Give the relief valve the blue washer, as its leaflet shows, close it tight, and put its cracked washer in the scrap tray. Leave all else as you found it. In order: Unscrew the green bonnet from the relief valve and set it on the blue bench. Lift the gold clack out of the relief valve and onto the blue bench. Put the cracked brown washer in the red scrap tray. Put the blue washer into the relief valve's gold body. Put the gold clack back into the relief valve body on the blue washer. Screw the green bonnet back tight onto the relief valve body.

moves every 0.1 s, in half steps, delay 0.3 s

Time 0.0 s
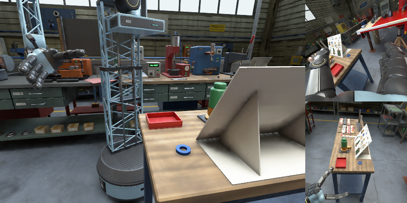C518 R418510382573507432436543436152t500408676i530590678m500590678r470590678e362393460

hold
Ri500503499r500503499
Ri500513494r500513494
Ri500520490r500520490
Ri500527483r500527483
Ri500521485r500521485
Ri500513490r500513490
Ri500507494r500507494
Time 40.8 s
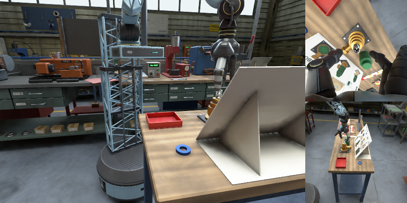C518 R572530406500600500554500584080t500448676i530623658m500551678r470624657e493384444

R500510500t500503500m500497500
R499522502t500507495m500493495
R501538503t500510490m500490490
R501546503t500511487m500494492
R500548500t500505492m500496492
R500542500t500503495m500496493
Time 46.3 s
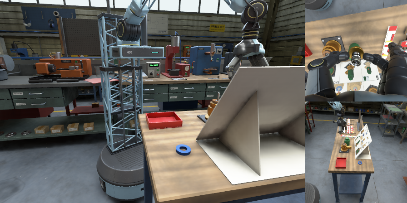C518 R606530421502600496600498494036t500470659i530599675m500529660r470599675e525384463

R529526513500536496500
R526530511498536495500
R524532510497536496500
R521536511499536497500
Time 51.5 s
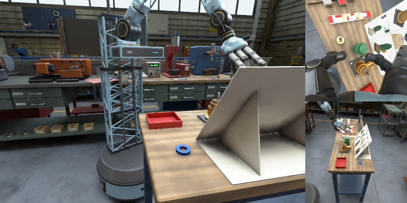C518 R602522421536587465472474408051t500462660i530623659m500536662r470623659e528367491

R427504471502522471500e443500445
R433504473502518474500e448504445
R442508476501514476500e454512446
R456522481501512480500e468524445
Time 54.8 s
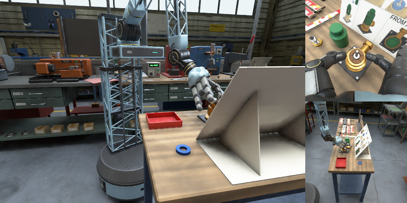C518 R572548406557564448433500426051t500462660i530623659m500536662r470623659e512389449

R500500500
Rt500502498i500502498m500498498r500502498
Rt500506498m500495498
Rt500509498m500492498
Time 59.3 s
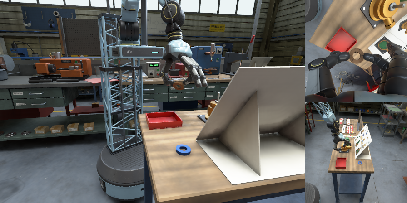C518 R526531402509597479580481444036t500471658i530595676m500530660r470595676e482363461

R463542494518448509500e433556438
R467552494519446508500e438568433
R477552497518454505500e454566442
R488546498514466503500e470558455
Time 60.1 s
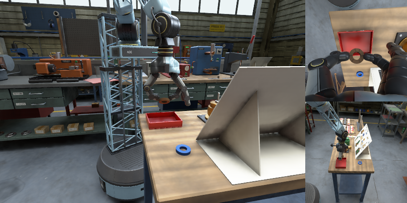C518 R512547401500600506599500510036t500471658i530595676m500530660r470595676e458384438

Ri500499500m500493497
Rt500503498i500501500m500495498r500501500
Rt500503499i500506498m500496499r500505498
Ri500508496r500508496
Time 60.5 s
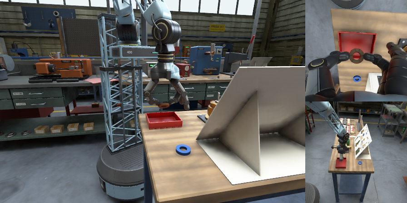C518 R511551401499600509598500517036t500471658i530595676m500530660r470595676e456388434

Ri500507496r500508496
Ri500506497m500496498r500506497
Ri500504498r500504498
hold
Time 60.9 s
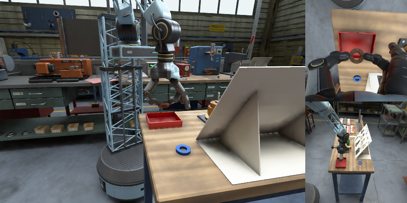C518 R511551401499600509599500517036t500471658i530601673m500530661r470601673e456388435

R500500500
R501508503500498500500i500501499r500502499
R502520505
R503534506
R504544505
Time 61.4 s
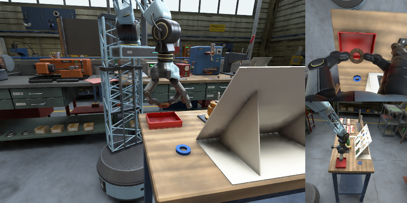C518 R511551401499600509599500517036t500471658i530606671m500530660r470606671e457388435

R501544503
R499538502
R500528500r500499500
R500520500
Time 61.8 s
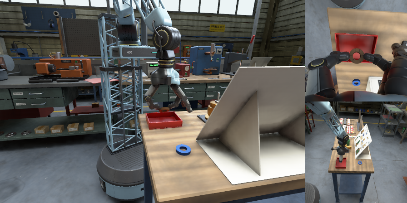C518 R512558402499600509598500518036t500471658i530607670m500530660r470608670e459392432

R500514500
R500510500
R500506500
hold
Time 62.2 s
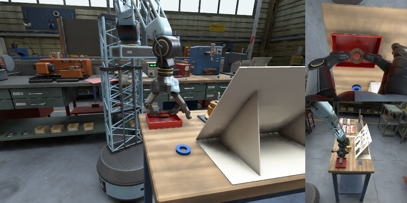C518 R512564402498600509598500518036t500471658i530607670m500530660r470606670e461396429

hold
hold
R500500500t500501499m500498499
R500502500t500501500m500499500
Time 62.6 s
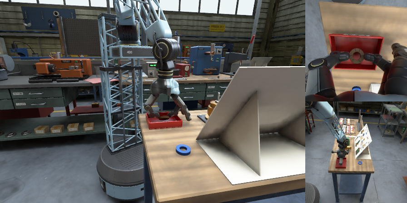C518 R512566402499600509598500518036t500471658i530607670m500530660r470607670e462397428

Rt500499500m500501500
hold
Rt500498500i500501499m500502500r500501499
R500498500t500493500i500509494m500505501r500509494
R500488500t500492502i500512492m500505502r500512492
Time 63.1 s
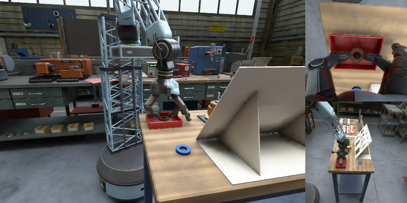C518 R512566402499600509598500518037t500471658i530607670m500531661r470607670e462398428

R500474500500498500500i500513491r500513491
R500460500500494500500i500509493r500509493
R500456496500492500500i500506495r500506495
R503462481500486500500
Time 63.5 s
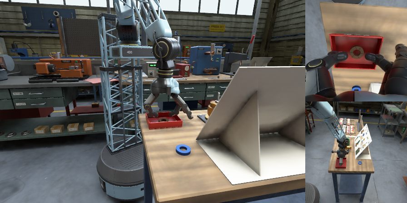C518 R512565402498600508598500518047t500464659i530616664m500535662r470616664e462397429

R509472466499478497500r500502498e472502497
R511484454499472497500i500501499e470518489
R511490445499466497500
R512496443497462496500
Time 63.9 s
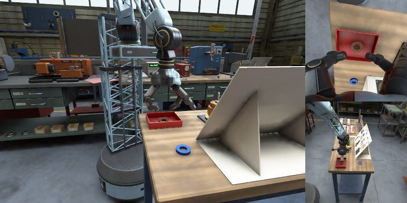C518 R513556399498600508596500527050t500462660i530624658m500536662r470624658e459392432

R514498444497462496500
R512500447496464498500
R511500449496464498500
R513500450496462498500
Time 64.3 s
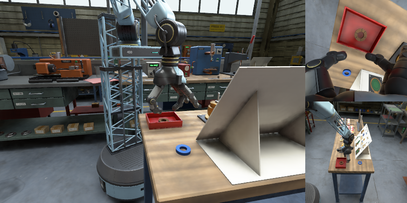C518 R515554389499600507588498548050t500462660i530624657m500536662r470624657e453397429

R510500451496462498500
R513500450496464498500
R513500450496464498500
R512500447496462498500e492538485
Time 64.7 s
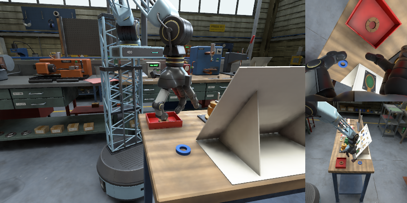C518 R518554376499600504567497574050t500462660i530624657m500536662r470624657e451404425

R510500447496462498500e495540484
R512500443496464498500e499540484
R515502442496466500500e506540485
R513510450496472500500
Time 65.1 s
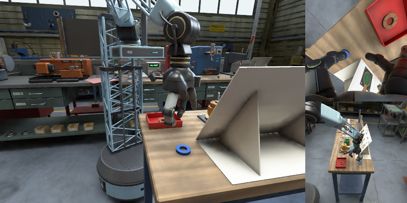C518 R521554365500600503544498590050t500462660i530624657m500536662r470624657e450412421

R509518462497478501500
R505518478498484499500
R503516490498490499500
R500508496
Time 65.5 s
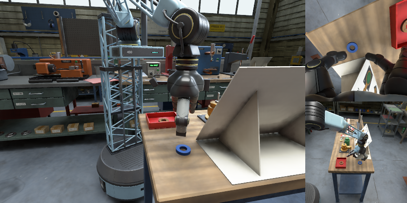C518 R523556353500600501521499598050t500462660i530624657m500536662r470624657e450422418

hold
hold
hold
hold
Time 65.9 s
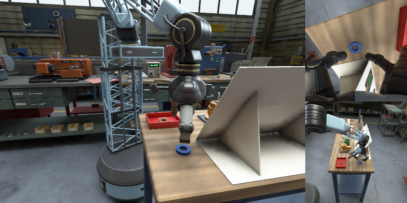C518 R524558351500600500515500599050t500462660i530624657m500536662r470624657e452426417

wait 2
R501512498
R502526496
R503542495
R502548496
R500540500
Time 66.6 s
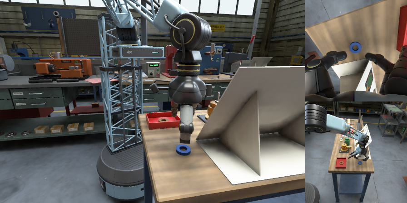C518 R524559351500600500515500599050t500462660i530624657m500536662r470624657e452427416

R500528500
R500518500
R502514501
R500508500
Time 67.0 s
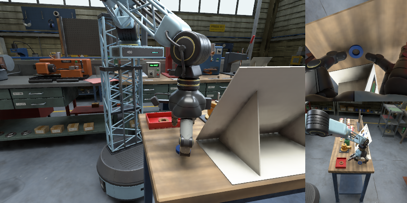C518 R524569350500600501515499599050t500462660i530624657m500536662r470624657e454433415

hold
hold
hold
Rt500503498m500497498
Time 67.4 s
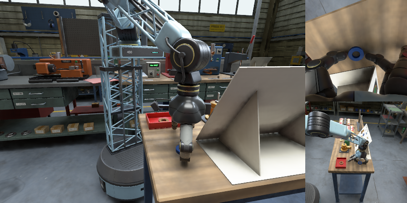C518 R524572350500600500515500599050t500462660i530624657m500536662r470624657e455435414

Rt500507498m500493498
Rt500510498m500490498
Rt500509499m500490499
Rt500504499m500498499
Rt500504499i500499501m500496498r500499501
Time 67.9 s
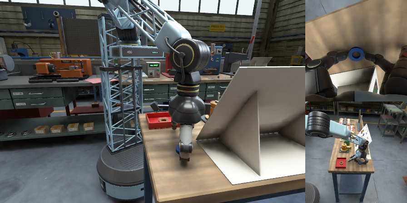C518 R524572350500600500515500599045t500465659i530624657m500533661r470624657e455435414

Rt500505498i500494505m500494497r500496504
Ri500493506r500494505
Ri500492506r500492506
Ri500492506r500492506
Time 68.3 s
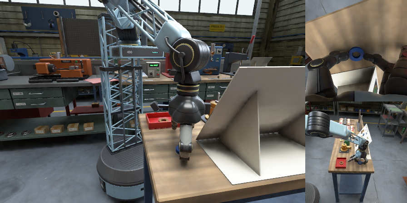C518 R524571350500600500515500599037t500469658i530624658m500530661r470624657e455435414

Ri500492505r500493505
Ri500493504r500494504
Ri500496503r500495504
R500498500
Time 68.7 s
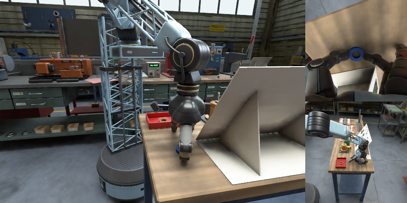C518 R524571350500600500515500599036t500469658i530614665m500529660r470615665e455435414

R500490500
R500480500498500499500e489488503
R499470502496500495500t500505498i500498501m500494498r500499500
R498456504493500487500i500496502m500493498r500499501
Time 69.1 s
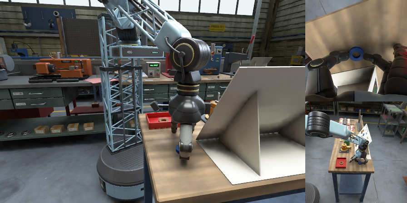C518 R524571350500600501515499599036t500470658i530610668m500529660r470610668e455435414

R497438505489498474500t500506498i500495503m500492497r500496502
R497426510484498462500i500493504m500491497r500495503
R496420516480498456500i500492504e385440538
R499420522480496453500r500494503
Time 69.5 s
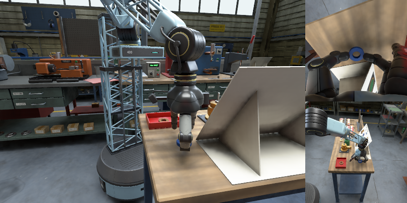C518 R525563351507600496515502599036t500470658i530606670m500529660r470609669e450429416

R504422531481496451500i500495502
R507428542481496451500r500495503
R510440553481496458500i500497501r500495502
R516454563483496464500
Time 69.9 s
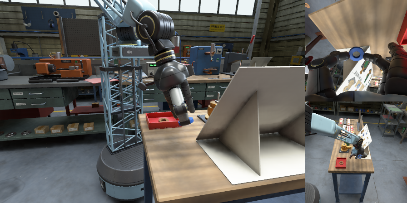C518 R525546354537591483515512598036t500470658i530598675m500529661r470602673e428417423

R525472572487496473500
R528486580491496482500
R537494579497496494500
R544498571500496504500
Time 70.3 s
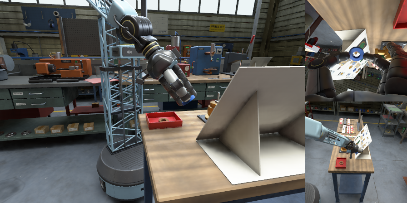C518 R528534366561574473518520596036t500470658i530595676m500529661r470596676e410411432

R548498559504498514500
R551498550508498520500
R552496543511498526500
R553496541512498529500
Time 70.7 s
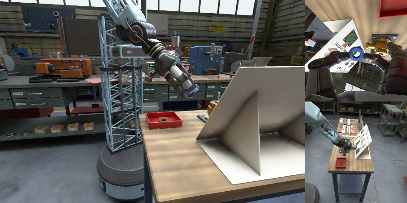C518 R536533382564572473516522596036t500470658i530595676m500529661r470595676e427393436

R562496542513498536500
R571496545517498545500
R577496543519498549500
R574496539519498546500
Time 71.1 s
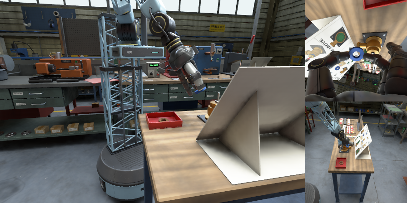C518 R547533392549585479511517598036t500470658i530595676m500529661r470595676e451381440

R568498534517498541500
R561498530515500535500
R550498524511500526500
R536498517508500520500
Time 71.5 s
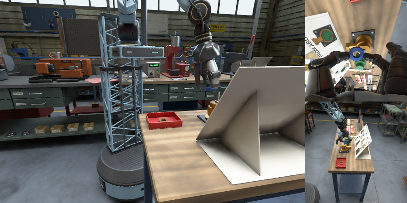C518 R562532401519598492505507600035t500470658i530595676m500529661r470595676e474380442

R524498510504500514500
R513500505
hold
hold
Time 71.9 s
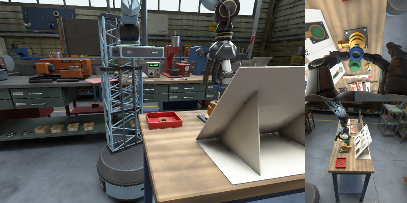C518 R571532406502600499504501600036t500470659i530595676m500529661r470595676e489385441

hold
R500500500
hold
hold
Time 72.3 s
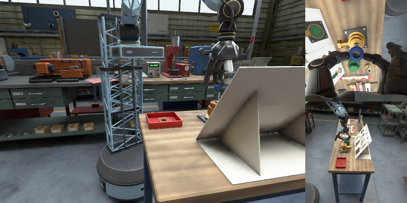C518 R572532406500600500504500600036t500470659i530595676m500529661r470595676e491386441

R498512499
R498524499
R501540498
R501550498
R500548500
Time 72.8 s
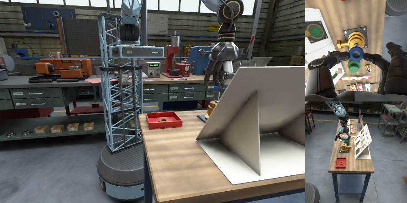C518 R572534406500600499504501600036t500470659i530595676m500529661r470595676e491387441

R500536500
R499524502
R499516502
R500514500
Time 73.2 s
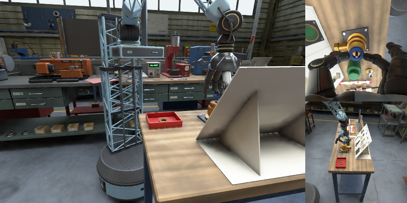C518 R572544406500600500504500600036t500470659i530595676m500529661r470595676e494392438

R500512500
hold
R500502500
hold
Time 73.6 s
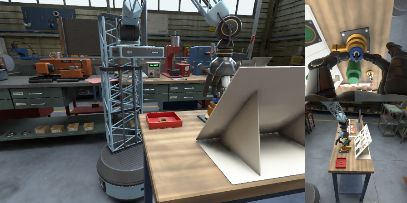C518 R572548406500600500504500600036t500470659i530595676m500529661r470595676e496395437

hold
R500502500t500503499m500496499
R500504500t500499500m500499500
Rm500501500
Rt500499500
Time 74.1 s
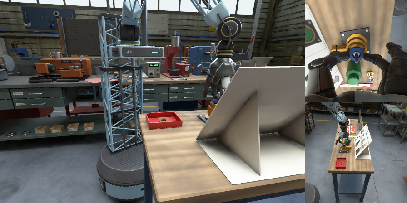C518 R572548406500600499504501600036t500470659i530595676m500529661r470595676e496395437

Rt500498500m500502500
R500498500i500502499m500502500r500502499
R500488500t500494500i500504498m500506501r500504498
R500472500t500493502i500516492m500507503r500515492
R499454502i500520489m500504502r500517490
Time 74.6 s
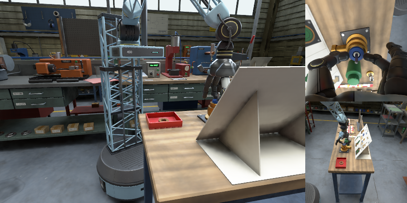C518 R572549406500600500504500600037t500469659i530595676m500530660r470595676e496396436

R499444502i500516490r500516490
R504446502i500514490r500514490
R512456504502498501500i500510492r500511492
R526468511r500507494
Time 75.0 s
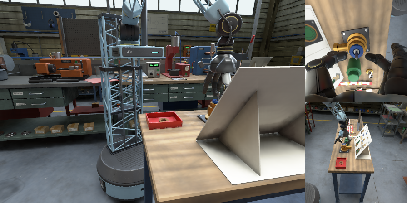C518 R572543406500600499504501600050t500463660i530609669m500536663r470608669e495392438

R539478516500498500500i500502498
R557488525500496500500i500504496
R572494531500494500500r500501499
R585498536500494500500
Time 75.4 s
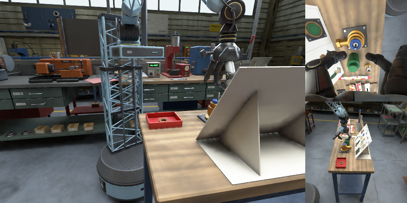C518 R574533407500600500503500600051t500462661i530622660m500536663r470623659e493387441

R591500541500492500500i500503497
R595502543500492500500
R594508541500492500500e563538509
R587518537498492499500e560542507
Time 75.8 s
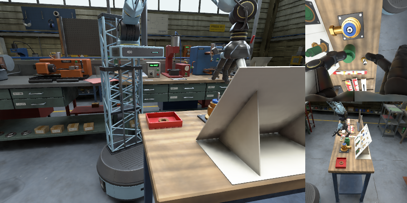C518 R589531414500600500499500600051t500462661i530621660m500536663r470624657e503390443

R575530533498492499500i500503497e557542508
R562542528e553544507
R550552522501494498500e546546504
R535560514i500503497e538548500
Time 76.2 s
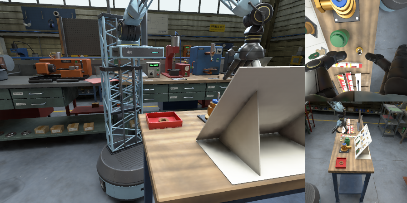C518 R609533423499600500493500600051t500462661i530621661m500536663r470624657e516398445

R525562509498496499500e530546498
R514556507498496499500i500503497e522538496
R509546505i500506494
R502536501
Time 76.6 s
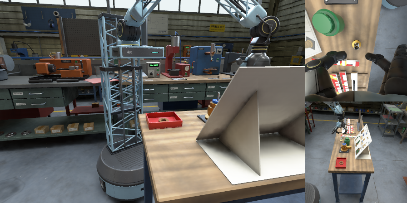C518 R620544428499600501489499599051t500462661i530619662m500536663r470624657e527408446

R498526499498498499500
R500514500
hold
hold
